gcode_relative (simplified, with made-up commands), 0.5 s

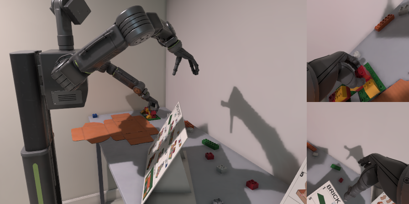R 557 -110 409, 0 0 -100, 100 0 0, 81, tips 13 -10 103, 18 89 104, 3 90 105, -11 90 102, -24 88 86. L 553 430 57, 0 0 -100, -100 -9 0, 27, tips 12 -18 104, 20 -58 106, 6 -58 105, -9 -35 47, -18 -35 43. Base. Camera 150 -1095 570, 25 93 -27, 97 -26 0

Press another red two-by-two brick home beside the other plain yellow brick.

T2 G91 G1 X-0.7 Y3.9 Z-6.4 A-0.4 B-0.3 C0.5 S12.4
